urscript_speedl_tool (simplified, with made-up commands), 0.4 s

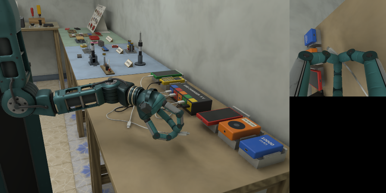R 107 383 595, 71 62 -33, -53 78 34, 0, tips 0 -6 135, 8 5 138, -8 5 138. Base. Camera 1296, 1 41 91, 100 -2 0

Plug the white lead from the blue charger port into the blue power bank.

speedl(in_tool([0.026, -0.099, 0.141, 0.09, -0.39, -0.57]), a=5)
rq_move(220)
set_thumb([0.000, 0.003, -0.002])
set_index([-0.003, -0.003, -0.002])
set_middle([0.003, -0.003, -0.002])
set_base([0.000, 0.000, 0.000])
